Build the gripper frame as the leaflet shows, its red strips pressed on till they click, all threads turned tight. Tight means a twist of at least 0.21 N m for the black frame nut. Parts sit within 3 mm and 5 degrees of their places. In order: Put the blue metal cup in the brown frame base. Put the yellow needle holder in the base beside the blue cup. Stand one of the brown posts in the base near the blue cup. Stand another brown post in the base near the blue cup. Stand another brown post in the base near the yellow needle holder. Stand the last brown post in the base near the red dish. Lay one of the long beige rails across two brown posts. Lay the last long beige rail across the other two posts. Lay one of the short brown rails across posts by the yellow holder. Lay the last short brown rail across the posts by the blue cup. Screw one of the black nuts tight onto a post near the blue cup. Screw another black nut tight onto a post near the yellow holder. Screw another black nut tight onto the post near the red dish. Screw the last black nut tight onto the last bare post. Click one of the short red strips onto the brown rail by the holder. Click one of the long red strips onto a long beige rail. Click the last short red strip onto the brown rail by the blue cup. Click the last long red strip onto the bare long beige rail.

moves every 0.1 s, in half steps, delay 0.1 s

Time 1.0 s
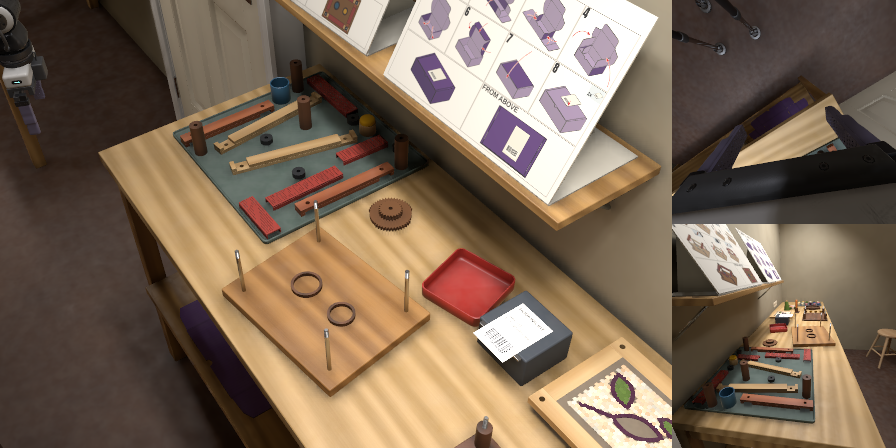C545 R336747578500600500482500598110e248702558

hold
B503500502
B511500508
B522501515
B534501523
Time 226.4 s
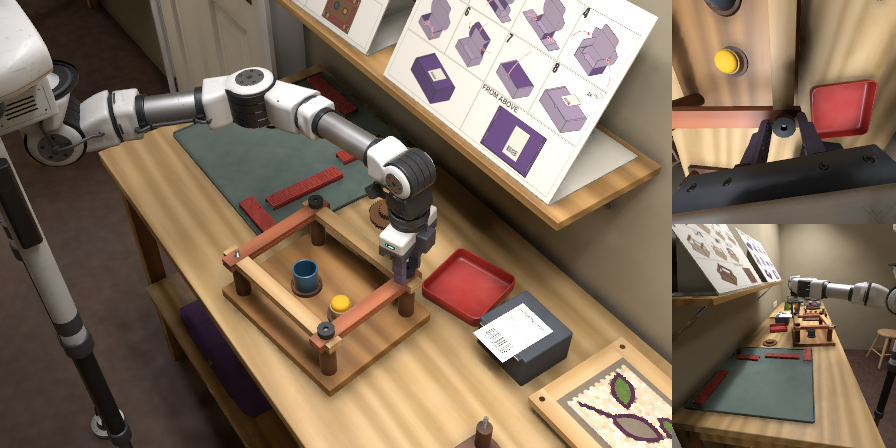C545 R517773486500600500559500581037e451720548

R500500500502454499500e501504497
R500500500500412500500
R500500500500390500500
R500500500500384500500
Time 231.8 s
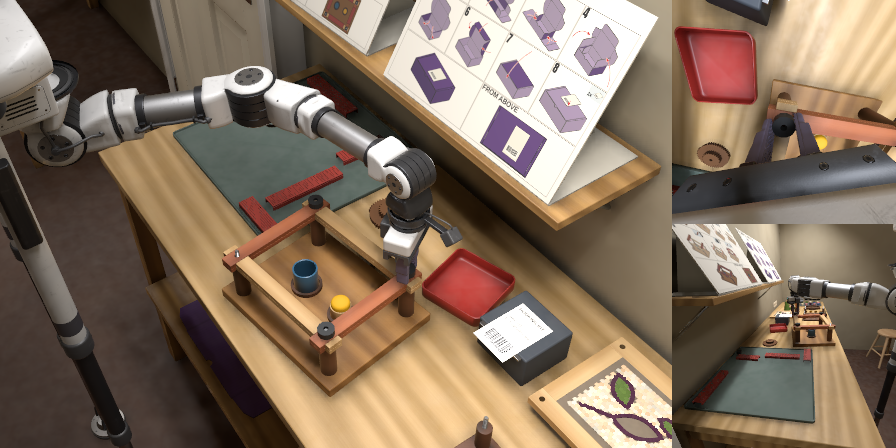C545 R517773486500600500449499414029e451720548

R502498499500616500500
R502498499500616500500
R501498497500616500500
R501498497500616500500
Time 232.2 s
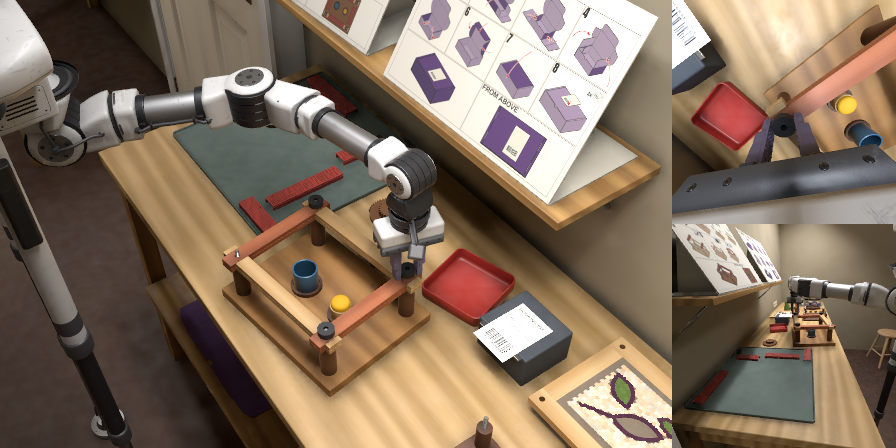C545 R517773486500600500402500480029e451720548

R501498497500618500500
R501498497500618500500
R501498497500616500500
R499498498500616500500
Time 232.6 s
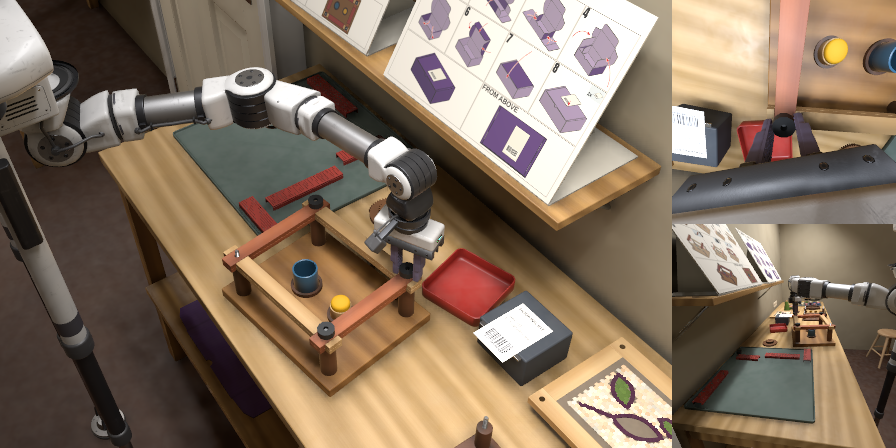C545 R517773486500600500420500560029e451720548

R499498498500616500500
R499498498500616500500
R499498498500616500500
R499498498500616500500
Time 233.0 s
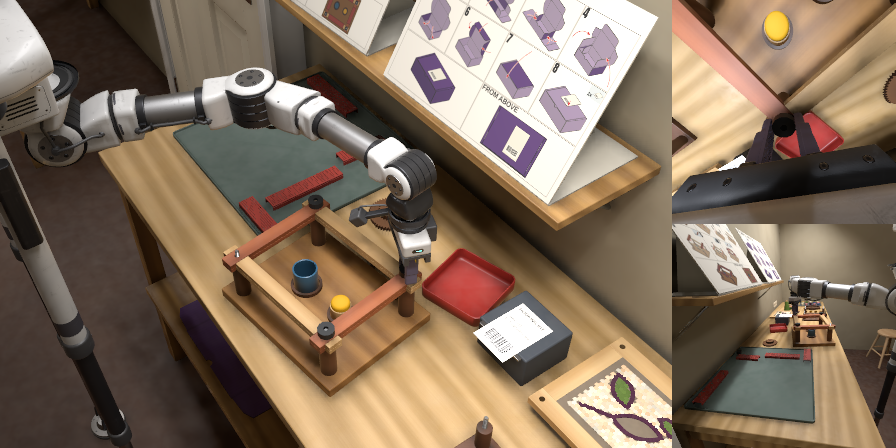C545 R517773486500600500490500600029e451720548

R499498498500610500500
R500498500500570500500
R500498500500528500500
hold
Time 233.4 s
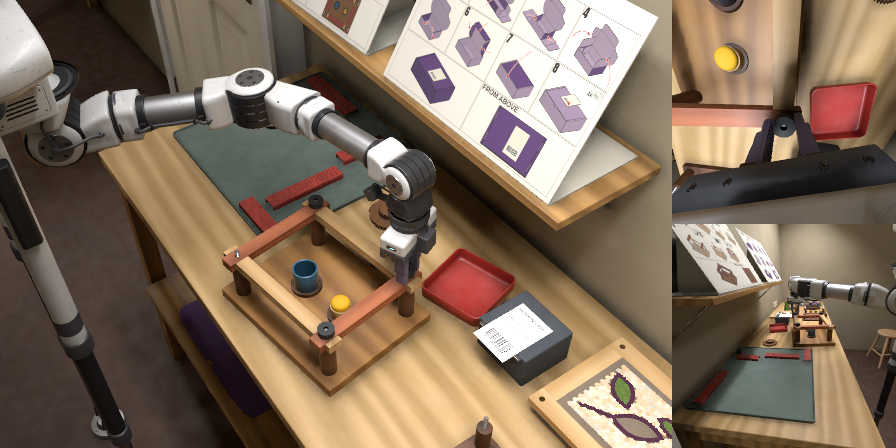C545 R517773486501600500558500582029e451721548

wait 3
R500496500
hold
hold
R500496500500500500510
R500496500500500500508
hold
hold
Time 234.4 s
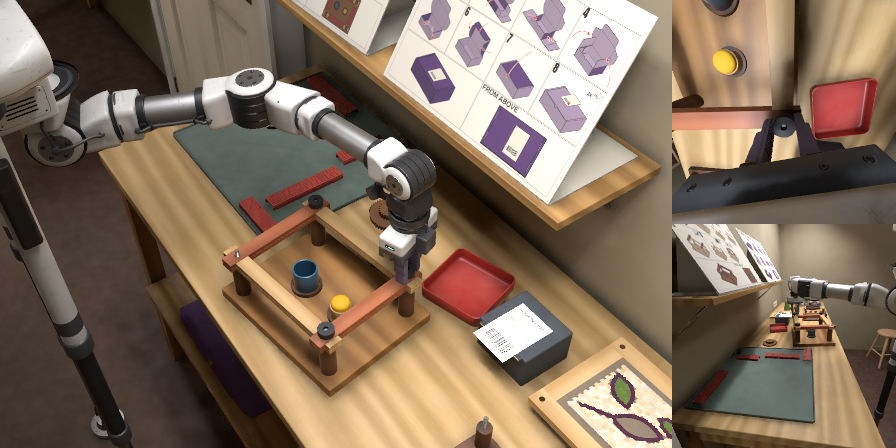C545 R517773486501600500560500580034e451721548

hold
hold
R498502501500474500500e501510502
R498500501500430500500
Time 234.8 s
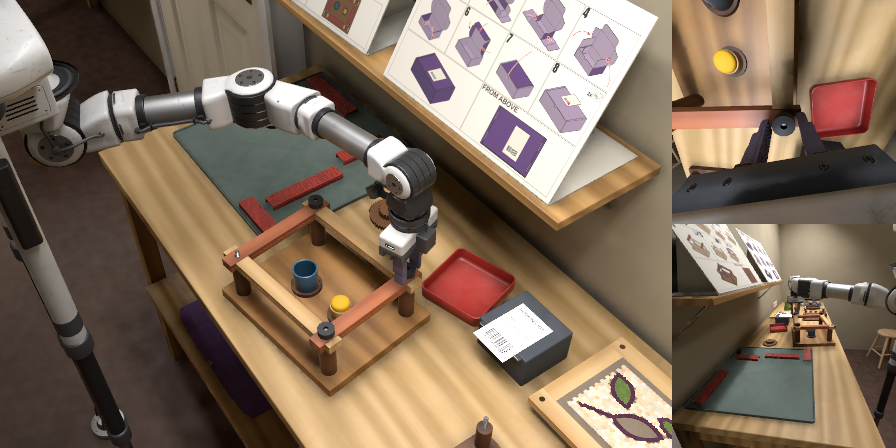C545 R517773486501600500559500581037e451720548

R500500500500398500500
R502500499500386500500
R500500500500384500500
R500500500500384500500
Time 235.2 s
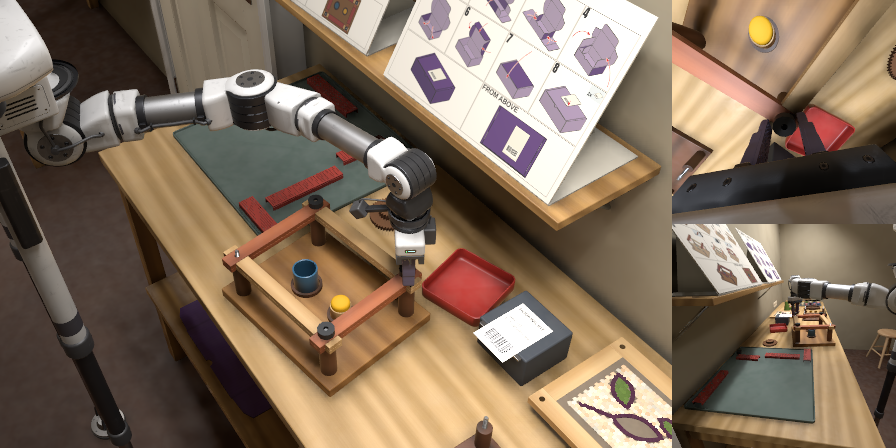C545 R517773486500600500490500600037e451721548

R500500500500384500500
R500500500500384500500
R500500500500384500500
R500500500499384498500
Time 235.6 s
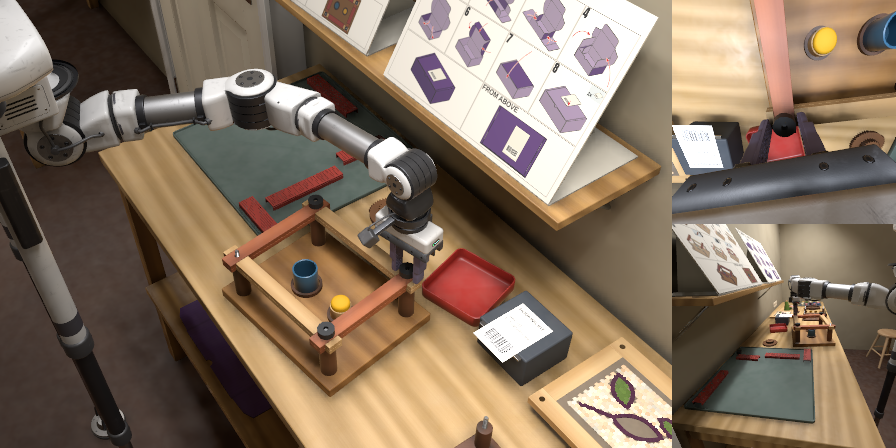C545 R517773486500600500420500560037e451721547

R500500500499384498500
R500500500500384500500
R500500500500384500500
R500500500500384500500
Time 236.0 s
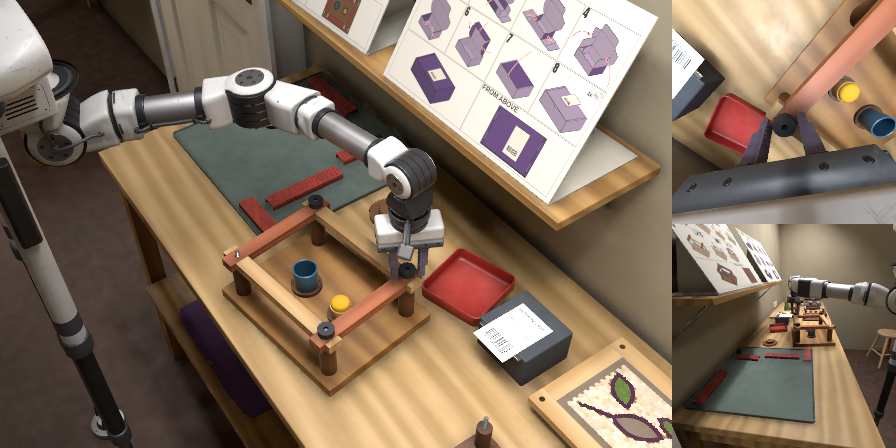C545 R517773486500600500402500480037e451720548

R498500501500384500500
R500500500500384500500
R500500500500384500500
R500500500500384500500
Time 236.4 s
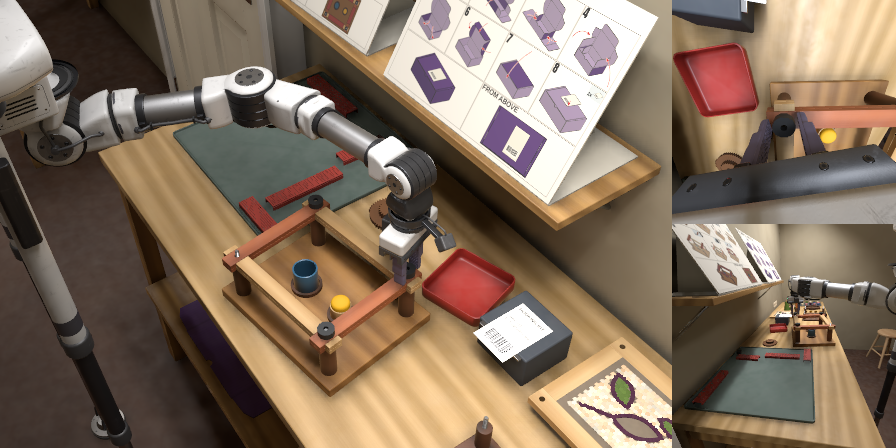C545 R517773486500600500449500414037e451720548

R500500500500384500500e500502500
R500500500499384498500
R500500500502384499500
R500498500500384500500
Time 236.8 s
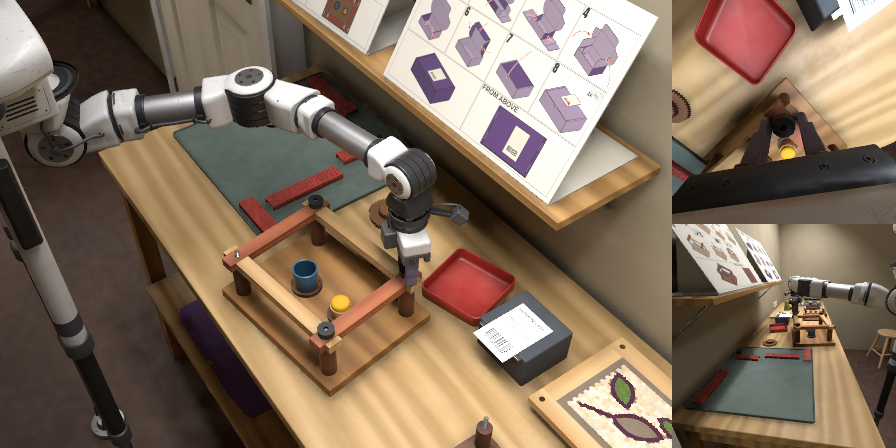C545 R517773486500600499530499405037e451720548

R502498499500384500500
R501500502500384500500
R500500500500384500500
R500502500500384500500e502504499
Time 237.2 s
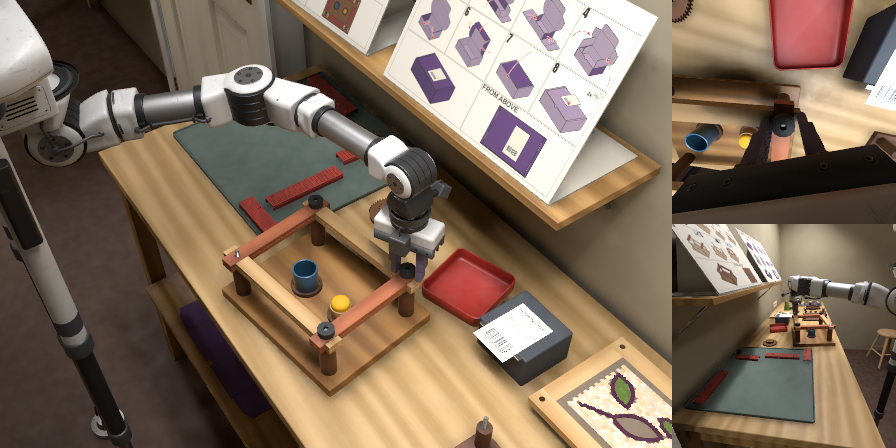C545 R517773486500600500591500458037e451719548

R500500500500384500500
R500502500500384500500
R500500500500410500500
R500500500500454500500
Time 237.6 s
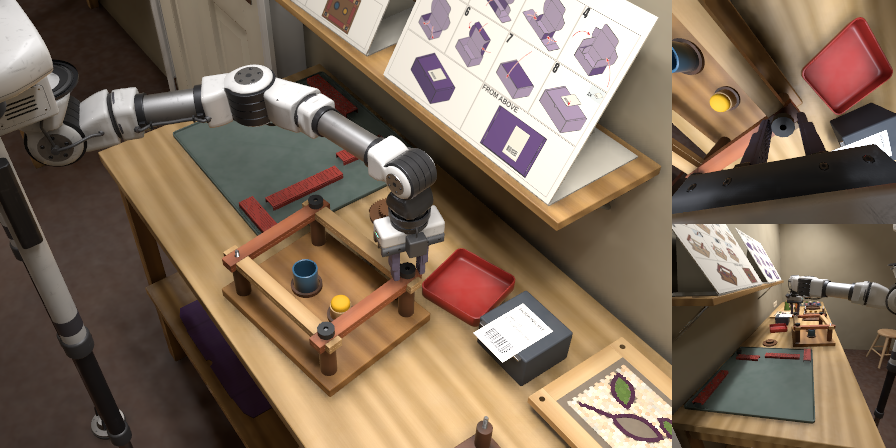C545 R517773486500600500592500538037e451719548

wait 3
R500500500500500500500
R500500500500500500479
hold
hold
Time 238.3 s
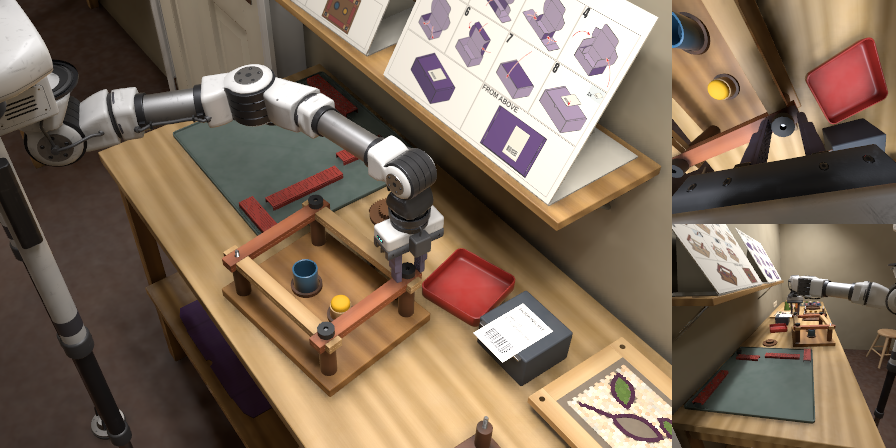C545 R517773486500600500587500549037e451719548

hold
hold
hold
R500500500500524500500
